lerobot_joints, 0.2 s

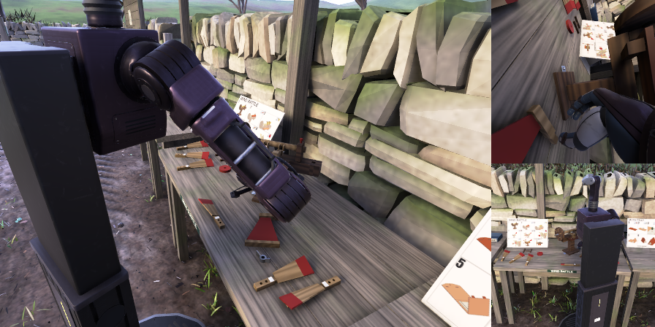R joints 26 41 -69 102 -7 -55 31, 456 -141 73, 31 -39 -87, 79 61 0, 30, tips 13 18 105, 20 61 106, 5 61 105, -8 34 55, -18 33 50. Torso joints 810. Base. Camera -224 -581 617, 69 57 -44, 65 -76 3
{"j1.pos": 25.7, "j2.pos": 40.6, "j3.pos": -69.3, "j4.pos": 102.2, "j5.pos": -6.8, "j6.pos": -55.0, "j7.pos": 31.4, "grip.pos": 38, "thumb_x.pos": 12.9, "thumb_y.pos": 18.0, "thumb_z.pos": 104.6, "index_x.pos": 19.7, "index_y.pos": 60.8, "index_z.pos": 105.7, "middle_x.pos": 5.3, "middle_y.pos": 61.2, "middle_z.pos": 105.1, "ring_x.pos": -8.4, "ring_y.pos": 33.7, "ring_z.pos": 55.4, "little_x.pos": -17.9, "little_y.pos": 32.9, "little_z.pos": 50.1, "t1.pos": 809.8, "forward.pos": 0.0, "left.pos": 0.0, "turn_left.pos": 0.0}

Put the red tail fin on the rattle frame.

{"j1.pos": 24.9, "j2.pos": 39.7, "j3.pos": -69.2, "j4.pos": 98.5, "j5.pos": -8.3, "j6.pos": -52.0, "j7.pos": 32.3, "grip.pos": 38, "thumb_x.pos": 13.0, "thumb_y.pos": 17.7, "thumb_z.pos": 104.7, "index_x.pos": 19.8, "index_y.pos": 61.2, "index_z.pos": 105.9, "middle_x.pos": 5.3, "middle_y.pos": 60.7, "middle_z.pos": 105.2, "ring_x.pos": -8.4, "ring_y.pos": 33.7, "ring_z.pos": 55.4, "little_x.pos": -17.6, "little_y.pos": 32.9, "little_z.pos": 50.2, "t1.pos": 809.8, "forward.pos": 0.1, "left.pos": -0.1, "turn_left.pos": 0.0}
